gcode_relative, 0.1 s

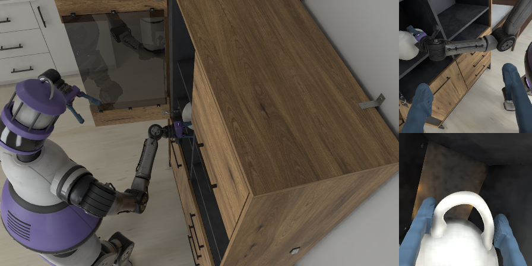R 628 -340 92, 64 -77 -4, -10 -3 -99, 81. L 371 66 223, 2 -88 -47, -100 -4 3, 100. Camera -225 -738 1417, 52 24 -82, 49 -87 6

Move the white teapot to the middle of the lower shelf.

T1 G91 G1 X15.7 Y-11.9 Z-1.3 A-0.2 B0.0 C-1.2 S59.5
